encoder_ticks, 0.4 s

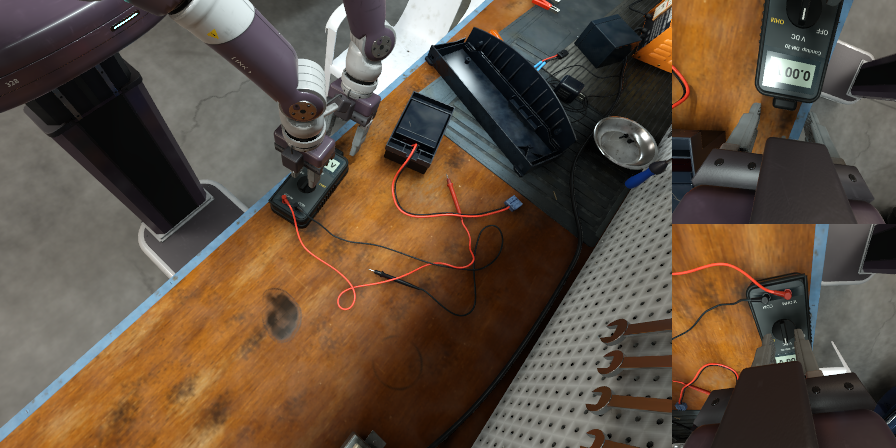R joints -45 65 23 54 0 37 126, 414 166 83, 0 1 -100, -99 -16 0, 30. L joints 30 39 72 48 36 33 -143, 393 297 43, 6 -33 -94, -99 -16 0, 64. Torso joints 938. Camera 672 -90 693, -22 33 -92, 74 66 6
1535,2784,2313,2667,2050,2470,3481,30,2385,2492,2871,2589,2453,2424,425,64,938

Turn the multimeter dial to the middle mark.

1557,2498,2481,2937,2024,2199,3483,30,2381,2264,2997,2716,2475,2272,401,64,938
